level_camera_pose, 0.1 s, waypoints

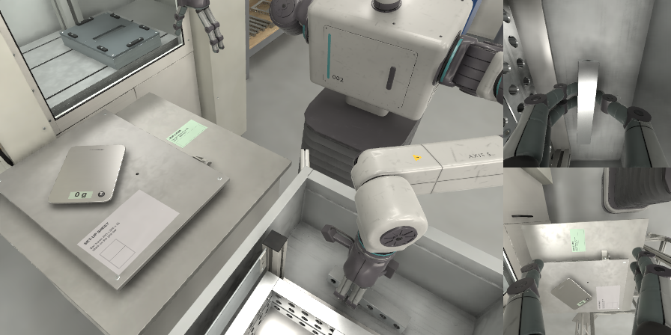R -149 475 934, 0 100 0, 81 0 -58, 126, tips 0 -75 146, 12 74 147, -12 74 147. L 189 622 287, 3 100 3, 63 -4 77, 17, tips 0 17 144, 12 -17 146, -12 -18 146. Camera 1529, 0 73 68, 100 0 0
R463619483500600500581500442126t500500500i500500500m500500500 L547656322503600503563496577017t500500500i500500500m500500500

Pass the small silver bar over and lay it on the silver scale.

R463618482500600500581500442110t500511500i500489500m500489500 L547650322503600503563496577003t500477489i500519492m500520492
